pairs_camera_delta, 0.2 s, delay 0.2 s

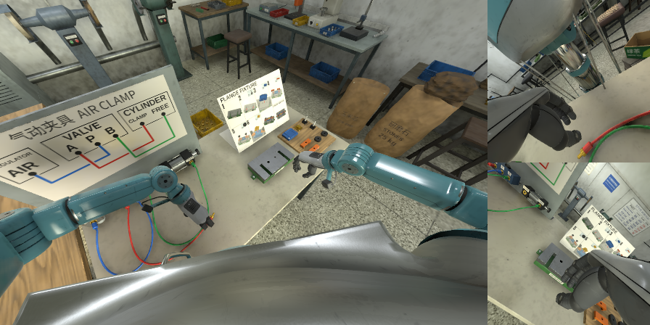R 228 37 643, 0 56 83, -58 -68 46, 20, tips 15 29 124, 24 64 125, 6 65 125. L -154 211 587, -2 55 83, -84 -46 28, 20, tips 15 -29 124, 24 -65 125, 6 -65 125. Base. Camera 716, 0 -56 -83

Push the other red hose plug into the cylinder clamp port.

R: position x=-1 y=+0 z=+0 rotation rx=+0.0 ry=+0.1 rz=-0.1 grip=-1 thumb thumb_x=+0 thumb_y=+0 thumb_z=+0 index index_x=+0 index_y=+0 index_z=+0 middle middle_x=+0 middle_y=+0 middle_z=+0 | L: position x=-1 y=+0 z=+0 rotation rx=+0.0 ry=+0.0 rz=-0.1 grip=+1 thumb thumb_x=+0 thumb_y=+1 thumb_z=+0 index index_x=+0 index_y=+0 index_z=+0 middle middle_x=+0 middle_y=+0 middle_z=+0 | base forward=+0 left=+1 turn_left=+0.2
